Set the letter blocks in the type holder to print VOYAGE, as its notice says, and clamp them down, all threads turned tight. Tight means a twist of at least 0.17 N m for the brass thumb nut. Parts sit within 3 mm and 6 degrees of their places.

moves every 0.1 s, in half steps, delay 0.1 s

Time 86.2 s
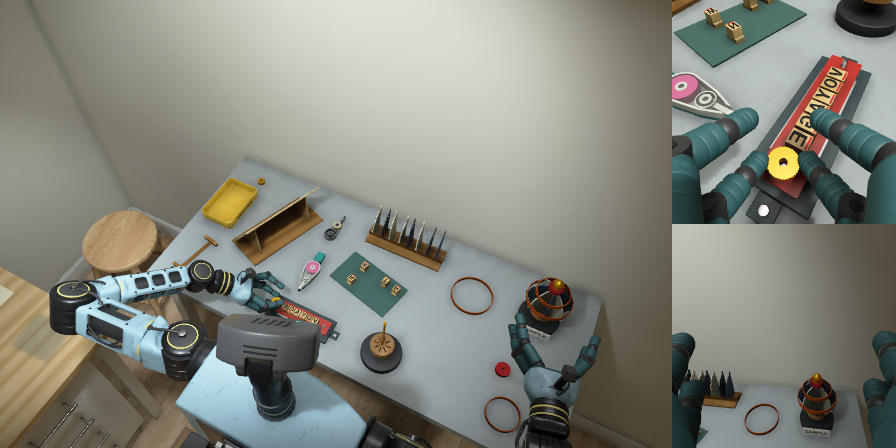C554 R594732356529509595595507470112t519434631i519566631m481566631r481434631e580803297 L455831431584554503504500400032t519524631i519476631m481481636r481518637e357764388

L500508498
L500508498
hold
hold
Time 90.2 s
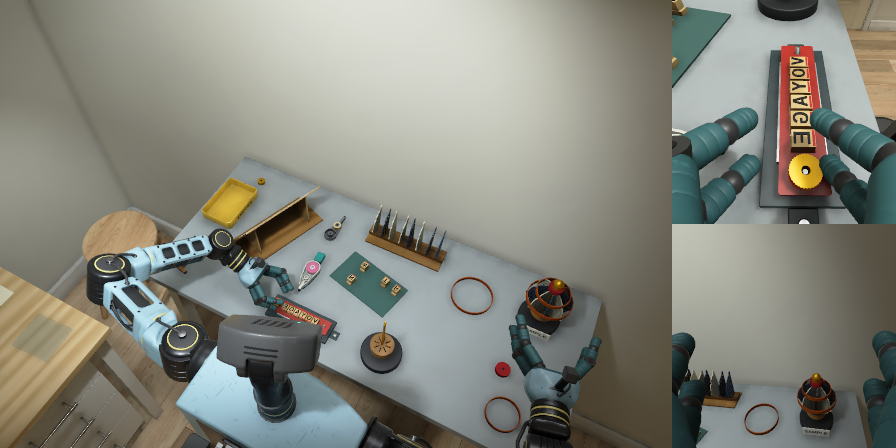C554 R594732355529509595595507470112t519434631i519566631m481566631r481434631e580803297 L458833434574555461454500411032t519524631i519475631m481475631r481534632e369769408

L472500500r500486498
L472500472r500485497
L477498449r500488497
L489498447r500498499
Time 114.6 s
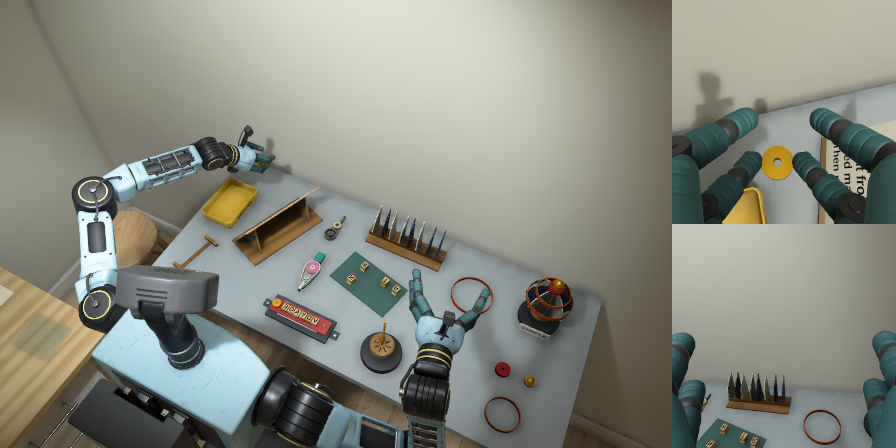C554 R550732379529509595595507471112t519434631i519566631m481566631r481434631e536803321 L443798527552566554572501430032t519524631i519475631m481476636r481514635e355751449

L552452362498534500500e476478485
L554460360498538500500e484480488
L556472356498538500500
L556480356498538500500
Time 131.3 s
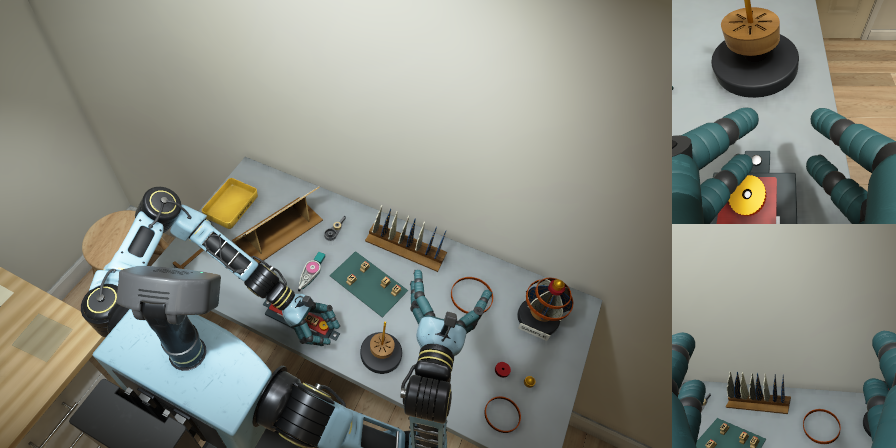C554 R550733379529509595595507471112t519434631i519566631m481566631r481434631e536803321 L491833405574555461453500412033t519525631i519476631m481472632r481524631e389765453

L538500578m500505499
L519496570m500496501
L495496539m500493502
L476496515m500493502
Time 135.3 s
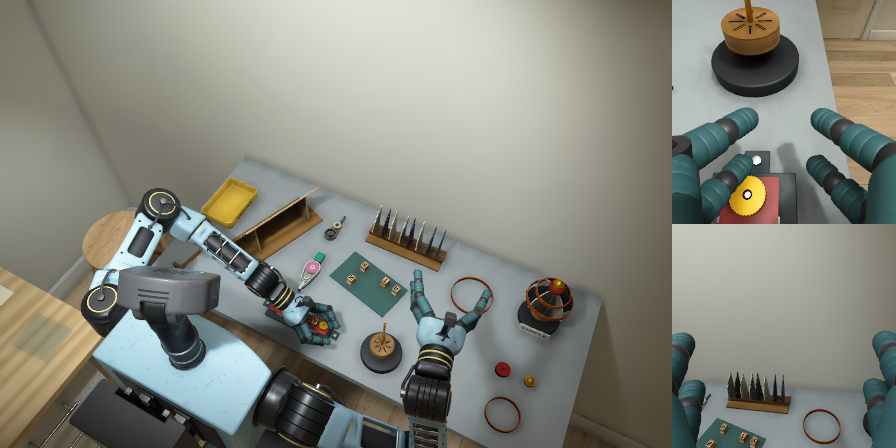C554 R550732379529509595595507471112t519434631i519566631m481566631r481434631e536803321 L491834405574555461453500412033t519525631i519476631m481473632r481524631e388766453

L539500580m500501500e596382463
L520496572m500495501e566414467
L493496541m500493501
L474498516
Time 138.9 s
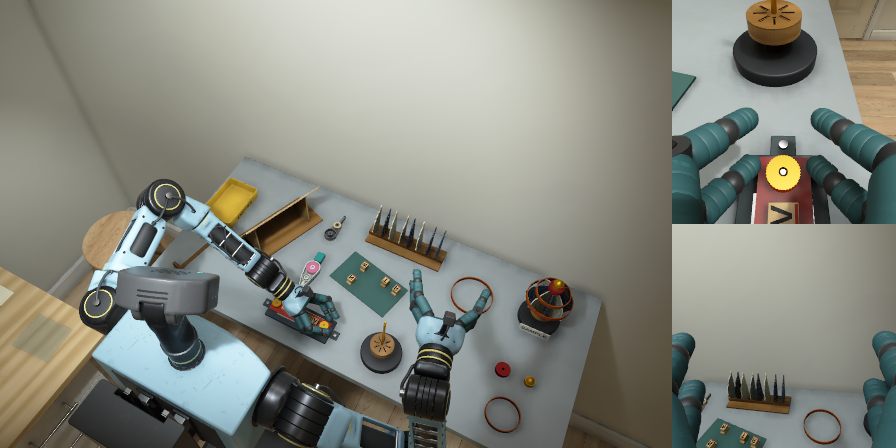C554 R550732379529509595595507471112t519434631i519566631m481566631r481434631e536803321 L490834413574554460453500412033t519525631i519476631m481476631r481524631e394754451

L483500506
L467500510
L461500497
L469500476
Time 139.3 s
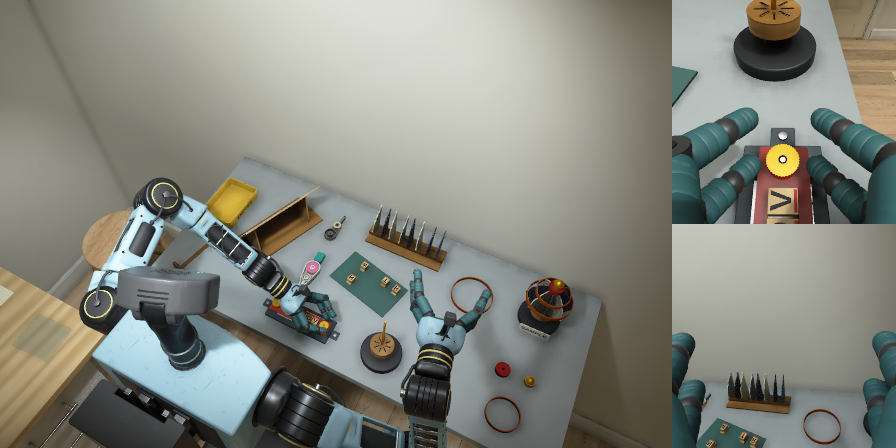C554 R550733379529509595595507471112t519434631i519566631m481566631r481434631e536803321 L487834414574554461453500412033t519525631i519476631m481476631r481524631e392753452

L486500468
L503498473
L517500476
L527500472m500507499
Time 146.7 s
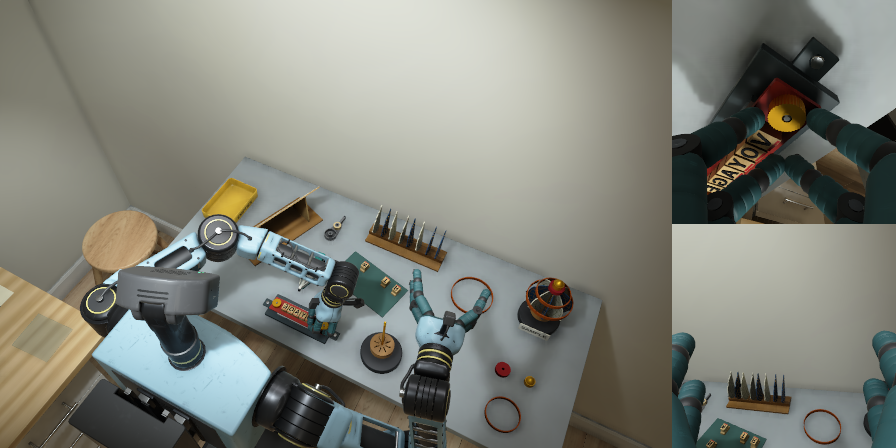C554 R550732379529509595595507471112t519434631i519566631m481566631r481434631e537803321 L484836414470595496515500401026t519522631i519480632m481494632r481507632e428762431

Li500508499
Li500509499
Lt500495499i500512496m500511495r500489495
Lt500484494i500527487m500525485r500475485
Lt500476489i500539476m500536473r500465473
Lt500476489i500538476m500538471r500463471
hold
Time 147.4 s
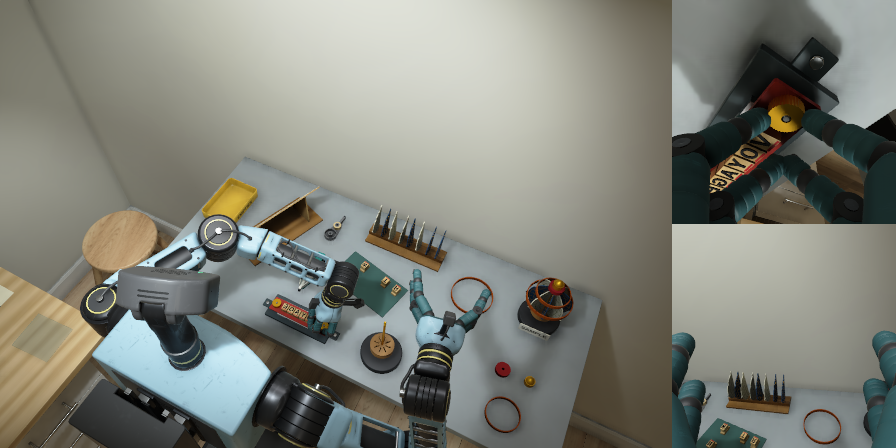C554 R550732379529509595595507471112t519434631i519566631m481566631r481434631e537803321 L484836414469595496514500401018t518518630i519484631m481495632r481505631e428762431

L498502498498508500500t500479490m500537471e505494493
L498506498500524500500t501483492r500464472e509498491
L498508500500538500500i500530481m500536472
L498508500500544500500i500531480m500537471
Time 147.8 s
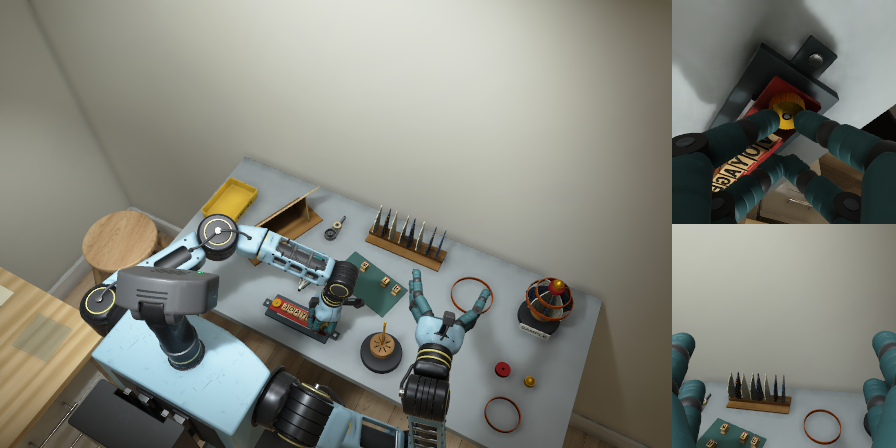C554 R550732379529509595595507471112t519434631i519566631m481566631r481434631e536803321 L484836414470595497510500400008t519514628i519490629m481495631r481504631e429761430

L498508500498540502500
L498508500498532502500
L498508498498524502500
L498508498500520500500
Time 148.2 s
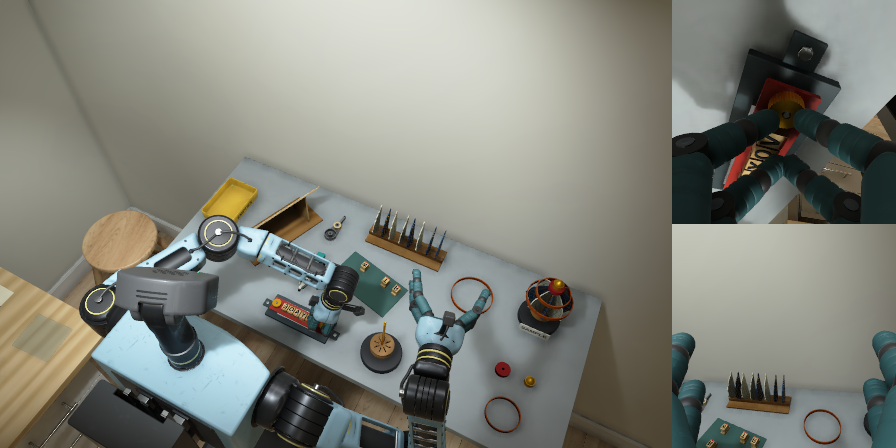C554 R550732379529509595595507471112t519434631i519566631m481566631r481434631e537803321 L484836415470595504487500401007t520513628i519489629m481495631r481504631e429761430

L498508498500518500500
L498508498500518500500
L498508498498516502500
L498508498498516502500
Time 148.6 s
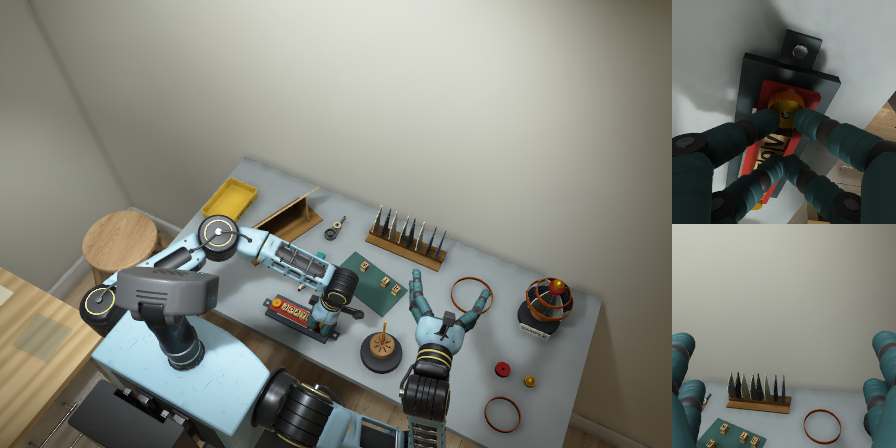C554 R550732379529509595595507471112t519434631i519566631m481566631r481434631e537803321 L484836415471595508477500403007t520513628i519489629m481495631r481504631e429761430

L498508498498518502500
L498508498500518500500
L497508496500518500500
L497508496500518500500e507494493
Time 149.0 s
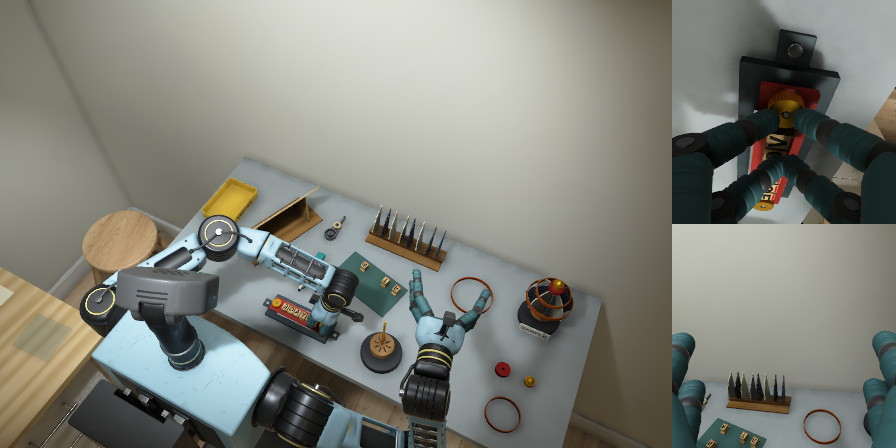C554 R550732379529509595595507471112t519434631i519566631m481566631r481434631e537803321 L484836416471595510468500405007t520513628i519489629m481495631r481504631e429761430

L500508498500518502500e507496491
L500508498500518502500
L498508498498516502500
L498508498498518500500
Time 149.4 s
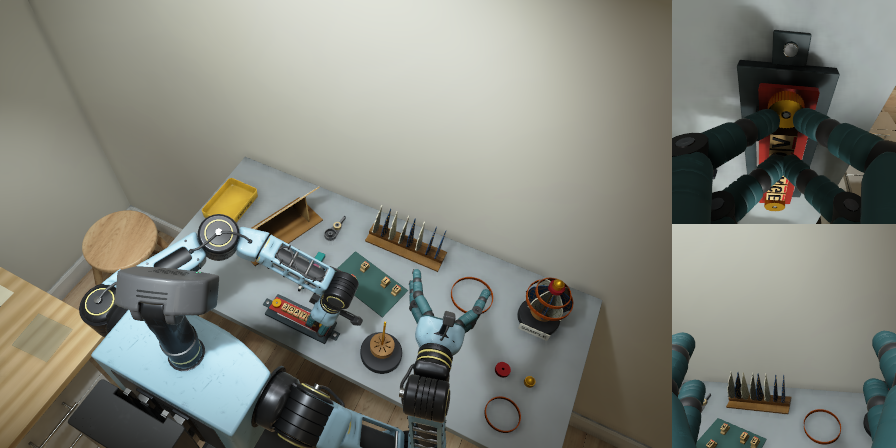C554 R550732379529509595595507471112t519434631i519566631m481566631r481434631e537803321 L484836416472595513459501409007t520513628i519489629m481495631r481504631e430759429

L498508498498518500500
L498500498500498500500
hold
L498500498
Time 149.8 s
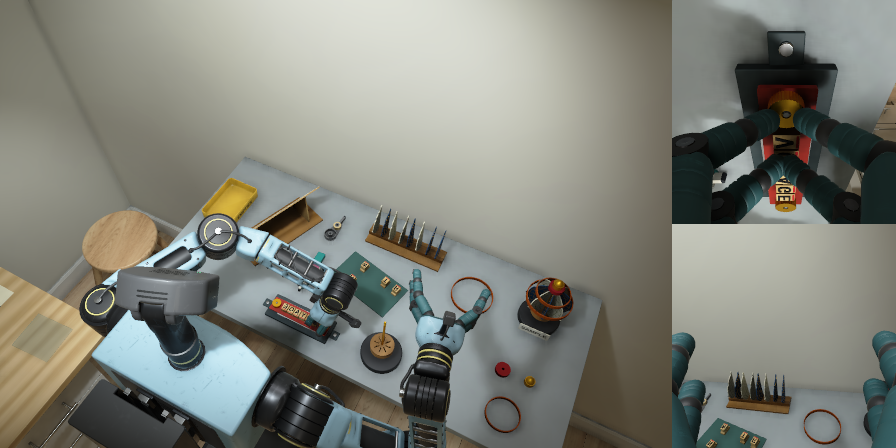C554 R550732379529509595595507471112t519434631i519566631m481566631r481434631e537803321 L484836416473595515453500412007t520513628i519489629m481495631r481504631e429759429

hold
hold
L498504498500516500500
L496506497498530502500
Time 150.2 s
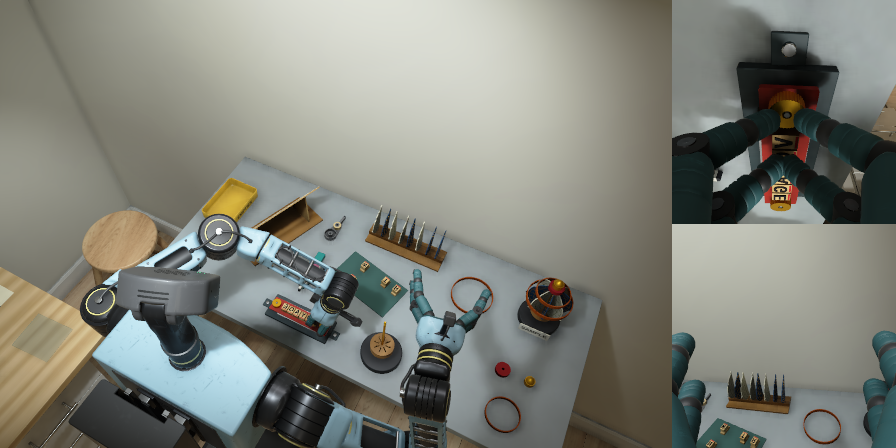C554 R550732379529509595595507471112t519434631i519566631m481566631r481434631e537803321 L484835416472595514456500410007t520514628i519490629m481495631r481504631e429759429

L498508498498538502500
L498508498498538502500
L497508496500528500500
hold
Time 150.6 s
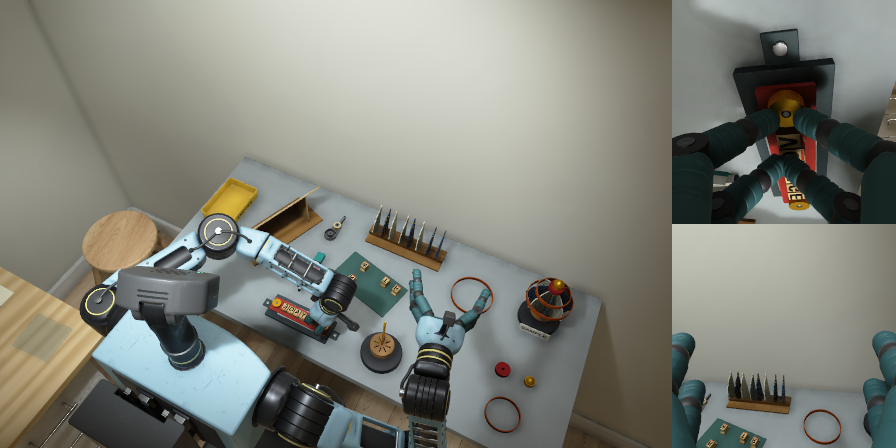C554 R550732379529509595595507471112t519434631i519566631m481566631r481434631e537803321 L484835417475595518441500419007t520513628i519490629m481495631r481504631e429759430

L495508495500508502500
hold
hold
L498498498500500500500
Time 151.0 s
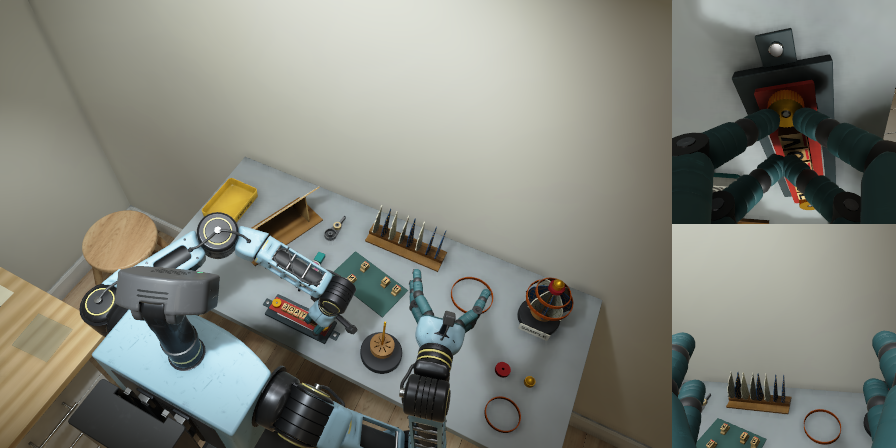C554 R550732379529509595595507471112t519434631i519566631m481566631r481434631e537803321 L484835417476595520436500423007t520513628i519489629m481495631r481504631e429758430

hold
hold
hold
L498498498500500500500
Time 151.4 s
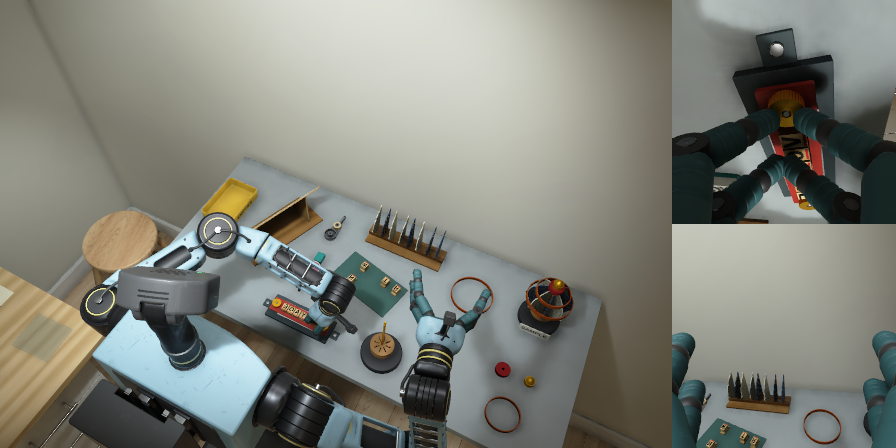C554 R550732379529509595595507471112t519434631i519566631m481566631r481434631e537803321 L485835417476595520436501423007t520513628i519490629m481495631r481504631e429758430

hold
Lm500536471r500465472
Lm500535471r500466472
hold
Lt499486493i500527483m500529476r500472477
Lt499496499i500511494m500508491r500492491
Lt499508503i500492501m500484500r500516500
Lt499511503i500486502m500476501r500524501
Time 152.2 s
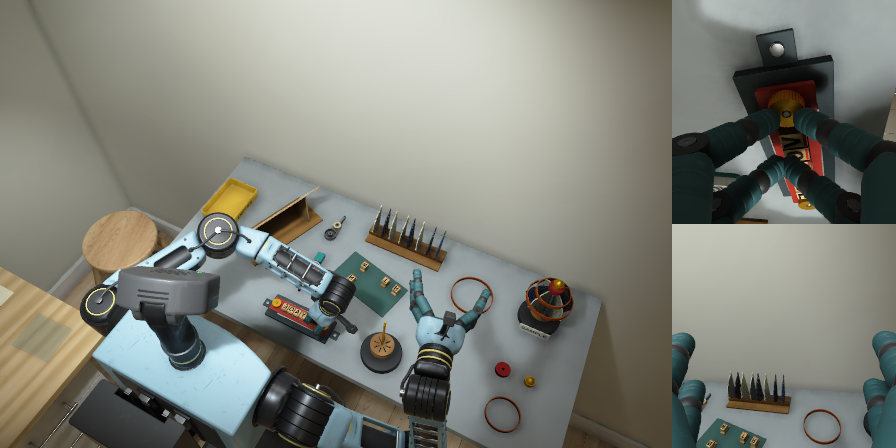C554 R550732379529509595595507471112t519434631i519566631m481566631r481434631e537803321 L485835417476595520437501422007t520513628i519490629m481495630r481505630e429758430

Lt499513503i500483502
Lt499509502i500489502m500487501r500513501
L496500501t500503501i500496501m500496501r500504501
Lt500499500
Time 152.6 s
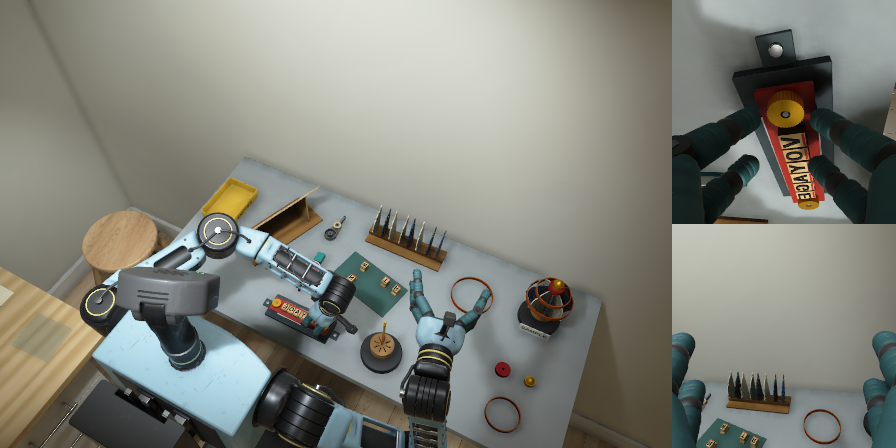C554 R550732379529509595595507471112t519434631i519566631m481566631r481434631e537803321 L485835417476595520437500423033t519525631i519476631m481473631r481527631e429758430

Lm500501500r500499500
hold
Lm500502500r500498500
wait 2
L498500498500498500500m500501500
L495504495498480502500r500499500
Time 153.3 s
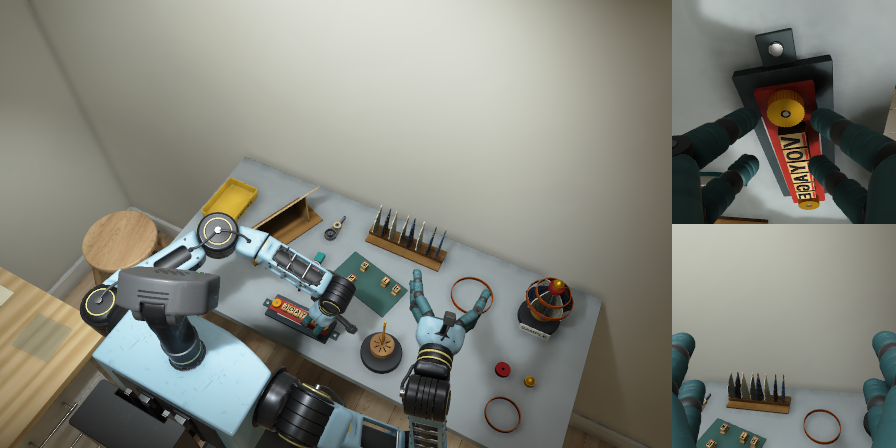C554 R550732379529509595595507471112t519434631i519566631m481566631r481434631e537803321 L484835417476595520437500423033t519525631i519475631m481474631r481526631e429758430

L493508491498458502500
L492508489498440500500
L493504491500432500500
L493500493500432500500
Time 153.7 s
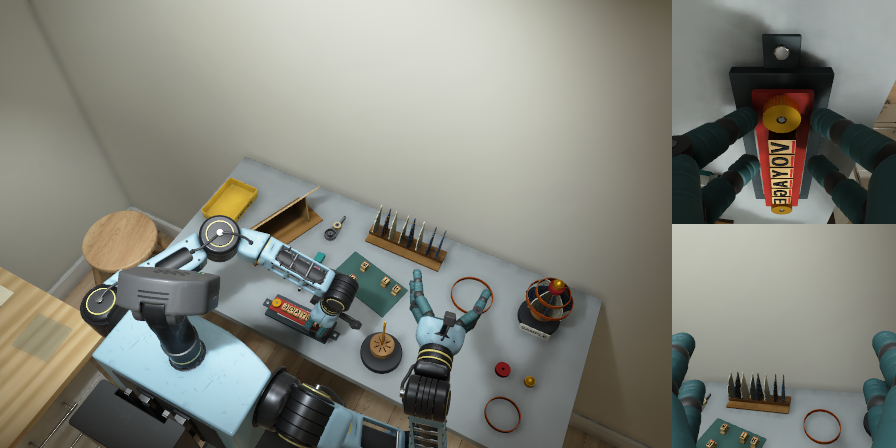C554 R550732379529509595595507471112t519434631i519566631m481566631r481434631e537803321 L484837415471595512458499409033t519525631i519475631m481475631r481525631e429761429

L495500493500432500500e498504500
L497498492500432500500e498504502
L497498492502434500500
L497498492500454500500
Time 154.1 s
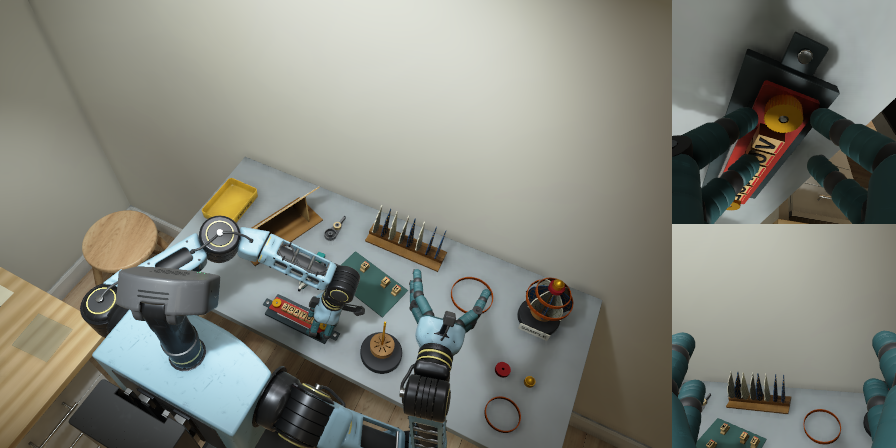C554 R550732379529509595595507471112t519434631i519566631m481566631r481434631e537803321 L483836414468595500499499400033t519525631i519475631m481474632r481525631e429762430

Lm500503500
Lm500504500
Lm500504499
hold
Lt500495500i500506500m500507500r500495500
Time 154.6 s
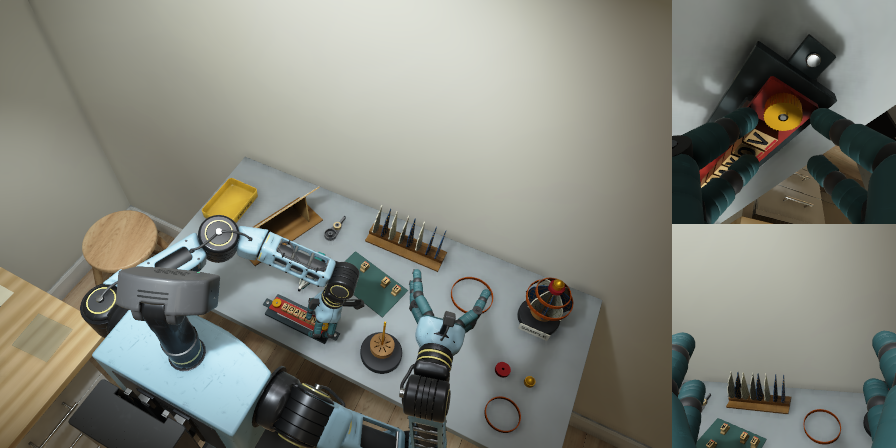C554 R550732379529509595595507471112t519434631i519566631m481566631r481434631e537803321 L483836413469595495514499401033t519525631i519475631m481475631r481525631e428763431

Lm500505500
Lt500495500m500505500r500495500
Lt500500499i500507499m500505500r500495500
Lt500501500i500508499m500505500r500495500
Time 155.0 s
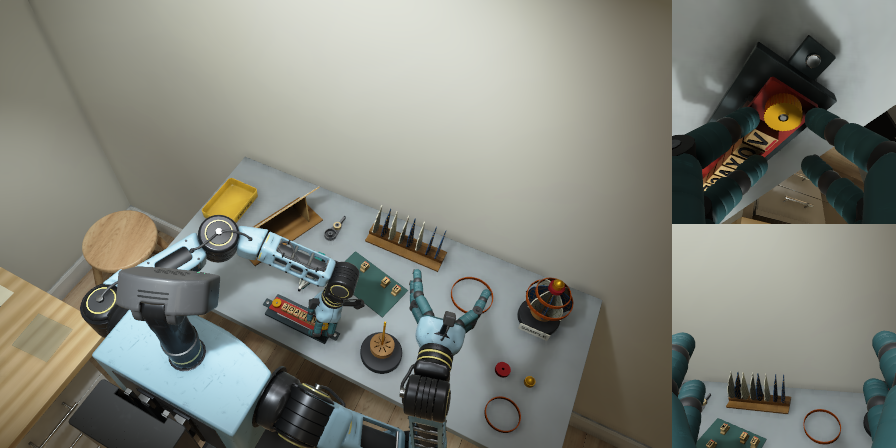C554 R550732379529509595595507471112t519434631i519566631m481566631r481434631e537803321 L483836413469595495514499401028t519521631i519476632m481481631r481520631e428763431

L496502499m500505500r500495500
Lm500505500r500495500
Li500508499m500505500r500495500
Lm500505500r500495500
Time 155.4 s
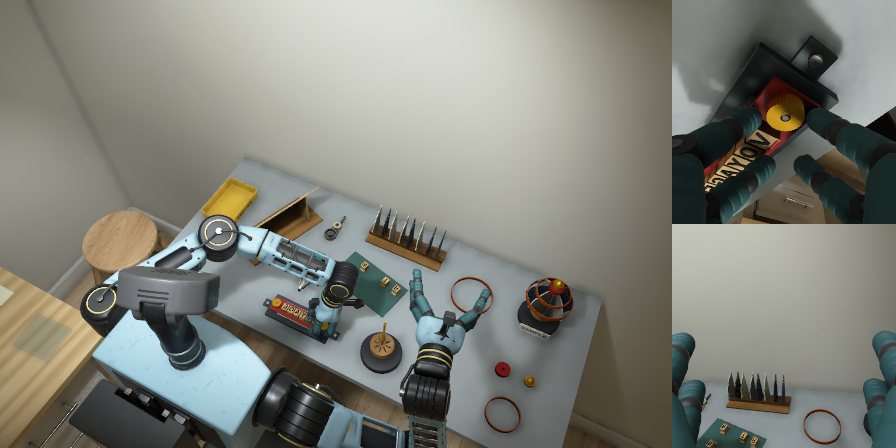C554 R550732379529509595595507471112t519434631i519566631m481566631r481434631e537803321 L483836413469595495514500401028t519522631i519478632m481487631r481514631e428762431

Lm500505500r500495500
Li500508499m500505500r500495500
Lm500505500r500495500
Li500509499m500504500r500495500
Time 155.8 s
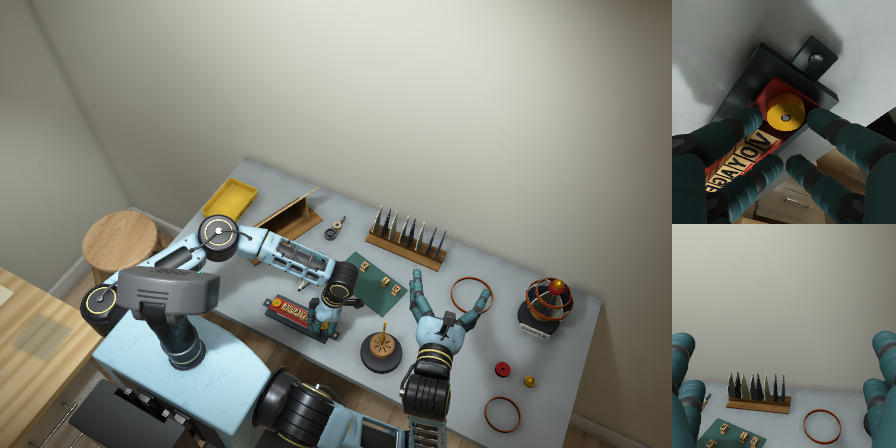C554 R550732379529509595595507471112t519434631i519566631m481566631r481434631e537803321 L483836414469595496514500401028t519522631i519478632m481493631r481509631e428762431

Lt500493498i500513496m500508496r500492496
Lt500483494i500528488m500522487r500478487
Lt500475489i500540477m500533476r500467476
Lt500475488i500538476m500534474r500466474
hold
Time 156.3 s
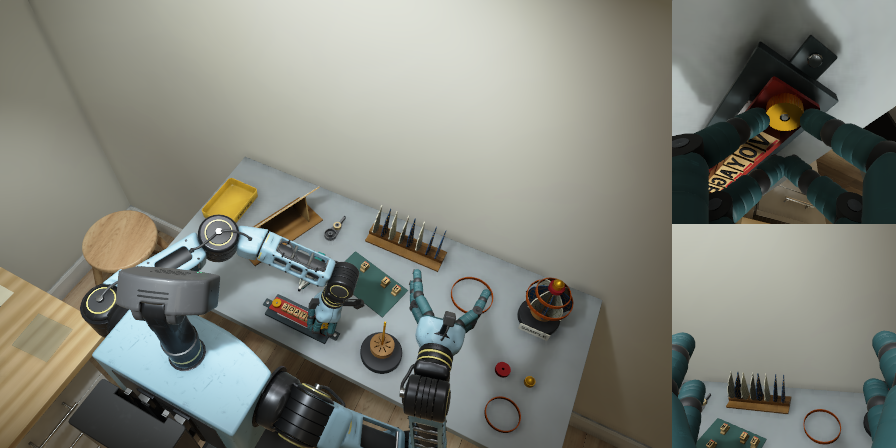C554 R550732379529509595595507471112t519434631i519566631m481566631r481434631e537803321 L483836413469595496514500401018t519517630i519483631m481495630r481505630e428762431

L500502498500502500500t500478489
L500504500500516500500t500481492r500467475
L500508502500530500500t500482492i500531481
L501508504498542498500
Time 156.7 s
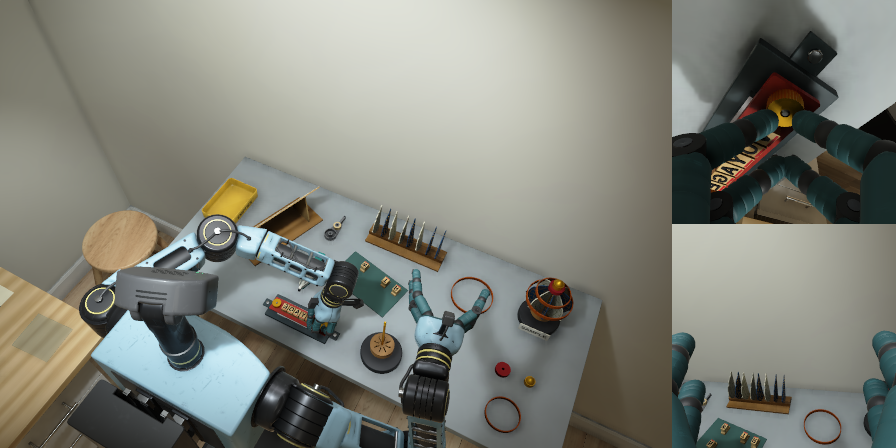C554 R550732379529509595595507471112t519434631i519566631m481566631r481434631e537803321 L483836413469595496512500401007t518513628i519489628m481496630r481505630e428762431

L500500500500496500500
hold
hold
hold
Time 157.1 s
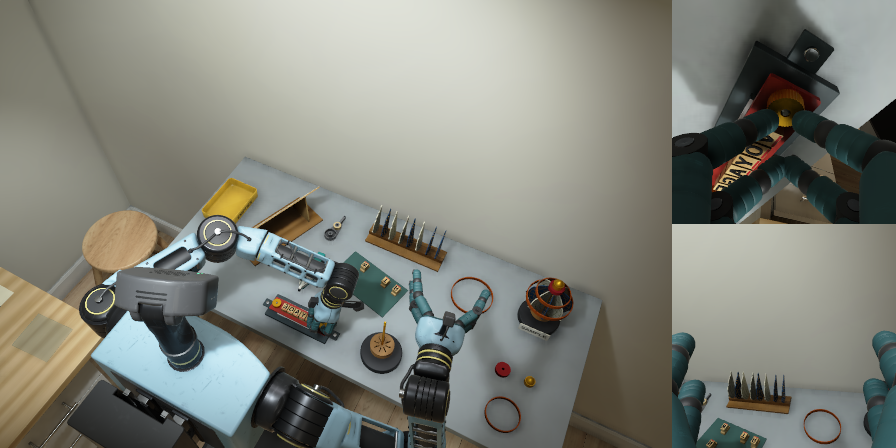C554 R550733379529509595595507471112t519434631i519566631m481566631r481434631e537804321 L483835414469595498507500400007t518513629i519489629m481496630r481505630e428763431

hold
L500504498500514500500
L500508498498528500500
L500508498498538498500
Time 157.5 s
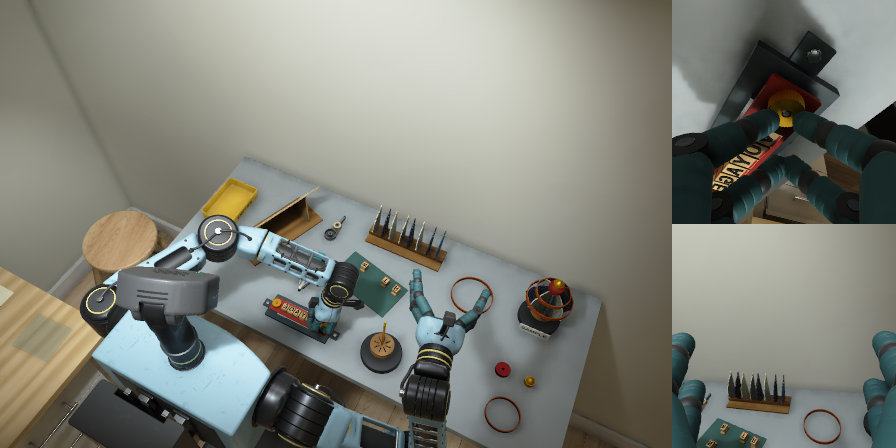C554 R550732379529509595595507471112t519434631i519566631m481566631r481434631e537803321 L483835414469595498507500400007t517513629i519489629m481496630r481505630e428763431

L502510500498540498500
L502510500500530500500
hold
hold
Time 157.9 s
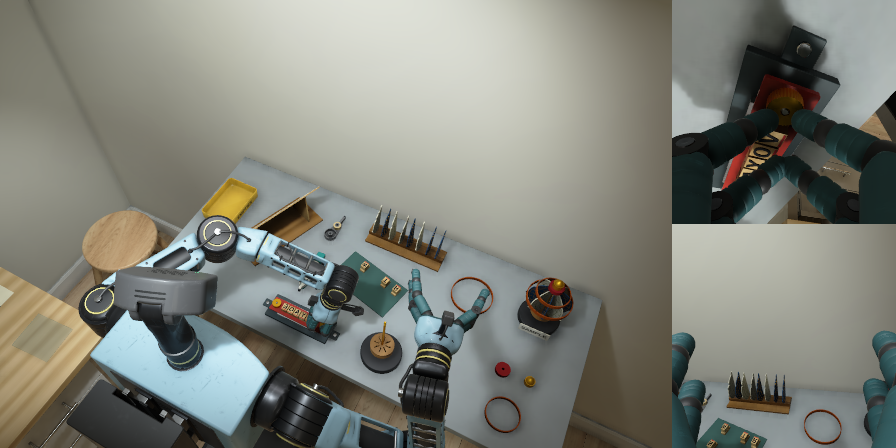C554 R549732379529509595595507471112t519434631i519566631m481566631r481434631e536803321 L483835415469595504487500401007t519512628i519489629m481496630r481505630e429762430

hold
hold
L500500500500500500500
hold
hold
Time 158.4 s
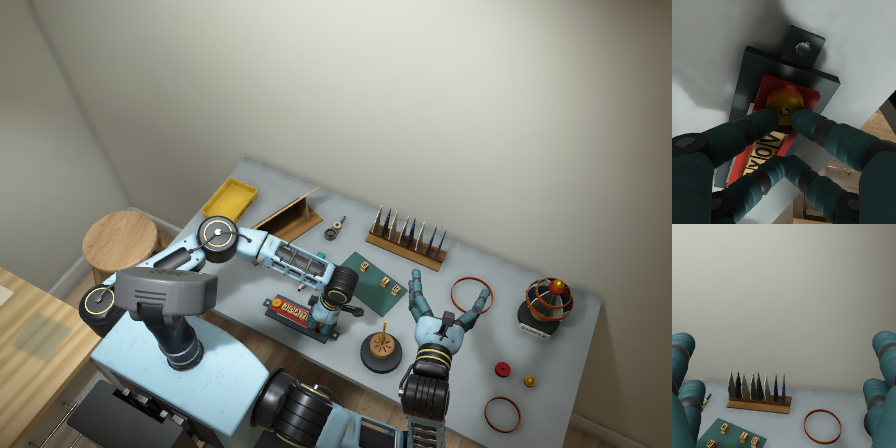C554 R550732379529509595595507471112t519434631i519566631m481566631r481434631e537804321 L483835415469595505486500401007t519512628i519489629m481496630r481505630e429762430

hold
L498500498500500500500
hold
Lm500532474r500468475
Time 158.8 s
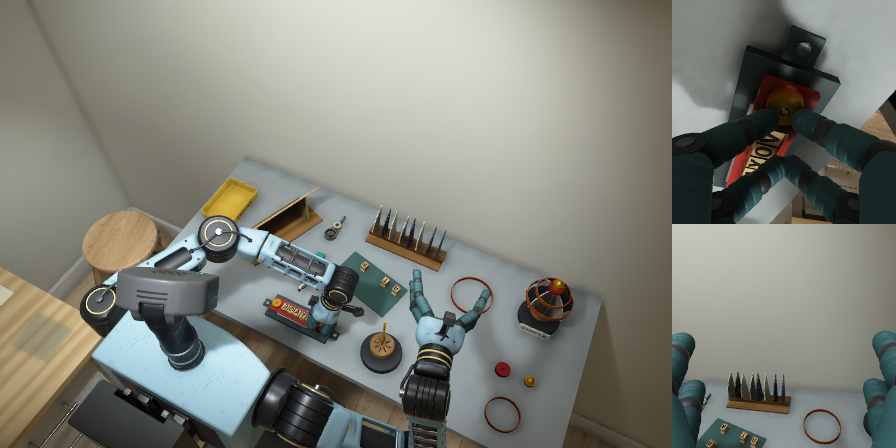C554 R550732379529509595595507471112t519434631i519566631m481566631r481434631e537803321 L483835415468595504487500401007t519512628i519489629m481496630r481505630e429762430

Lt500482490i500531479r500468474
L498498498500500500500m500531474
Lr500469475
Lt500482491m500530475r500470475
Lm500529475r500471475
Li500531480m500528476r500472476
Lt500488494i500524486m500518484r500481484
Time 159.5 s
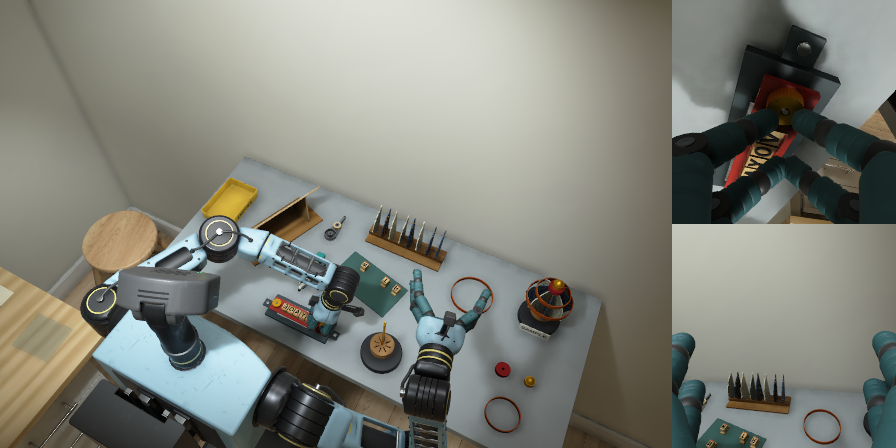C554 R550732379529509595595507471112t519434631i519566631m481566631r481434631e537803321 L483835415468595504487500401007t519512628i519489629m481496629r481505629e429762430

Lt500500499i500505497m500495498r500504498
Lt500510502i500489501m500476503r500523503
Lt500513503i500486502m500474504r500526504
Lt500514503i500485502m500480503r500520503
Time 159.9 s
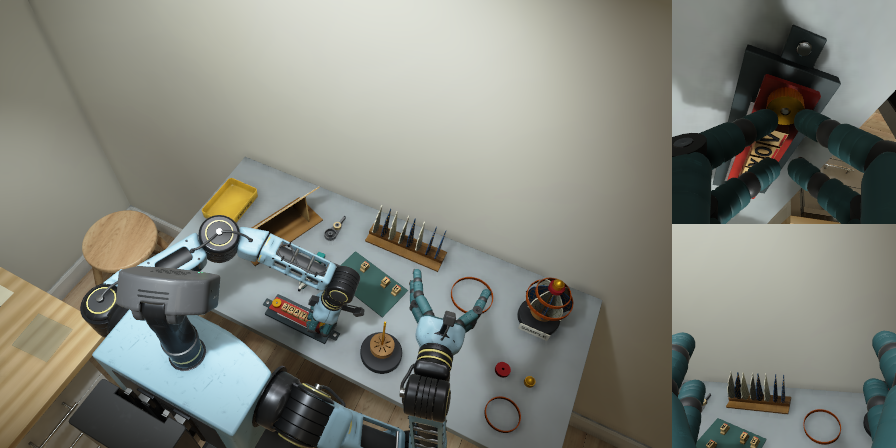C554 R550732379529509595595507471112t519434631i519566631m481566631r481434631e537803321 L483835415468595504487500401015t519517629i519486629m481484629r481516629e429762430

L496500501t500506501i500492501m500491501r500508501
Lt500501500m500498500
Lt500498500m500501501r500499501
Li500500501r500498500
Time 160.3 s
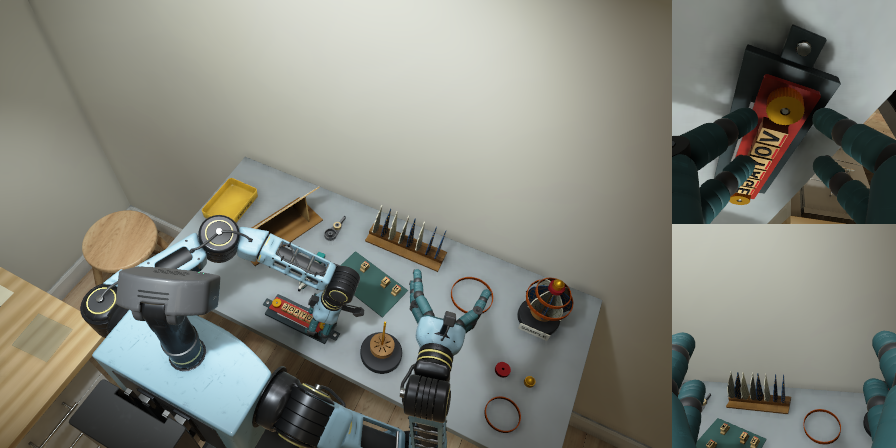C554 R550732379529509595595507471112t519434631i519566631m481566631r481434631e537803321 L483835415468595504487500401034t519526631i519475631m481471631r481529631e429762430

Lm500502500r500498500
Li500501500m500502500r500498500
Lm500502500r500498500
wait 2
L498482498500502498500m500501500r500499500
L496468499500500498500
L488458504500498498500m500501500r500499500
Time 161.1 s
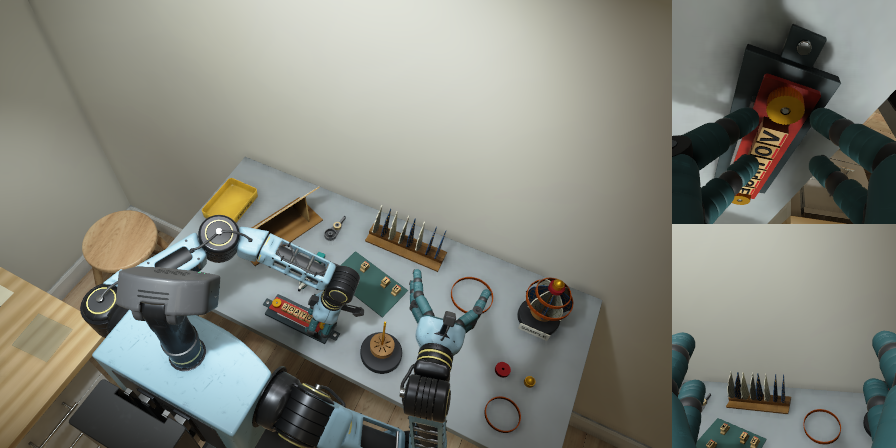C554 R550732379529509595595507471112t519434631i519566631m481566631r481434631e537803321 L483835415468595504487500401032t519524631i519476631m481474631r481526631e429762431

L475464509499494496500m500501500r500499500
L449476523498490488500
L420492537499482480500
L394508550498474470500e366474588
